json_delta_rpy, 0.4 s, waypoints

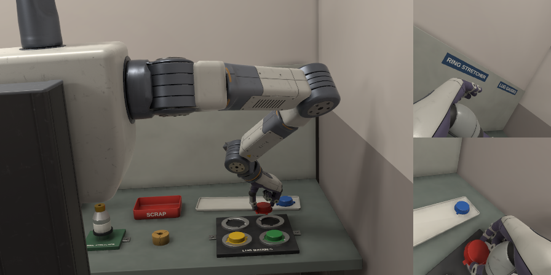R 515 -426 67, 23 10 -97, 38 -92 0, 26, tips 15 18 124, 15 75 125, 6 43 68, -10 41 60, -21 41 54. L 616 67 346, 5 -98 -20, -94 3 -34, 96, tips 15 12 123, 21 -106 124, 4 -106 125, -13 -107 122, -28 -104 102. Base. Camera -833 -310 654, 96 3 -26, 1 -100 -6

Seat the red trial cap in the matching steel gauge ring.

{"right": {"position": {"x": -17.9, "y": -17.1, "z": -18.5}, "rotation": {"roll": -0.3, "pitch": 0.1, "yaw": -10.6}, "grip": 0.11, "thumb": {"thumb_x": 0.2, "thumb_y": 5.1, "thumb_z": -0.5}, "index": {"index_x": 0.5, "index_y": -5.4, "index_z": -0.9}, "middle": {"middle_x": 0.0, "middle_y": 0.0, "middle_z": -0.1}, "ring": {"ring_x": -0.1, "ring_y": 0.2, "ring_z": -0.2}, "little": {"little_x": 0.4, "little_y": 0.0, "little_z": -0.1}}, "left": {"position": {"x": 0.6, "y": 0.3, "z": -0.3}}}
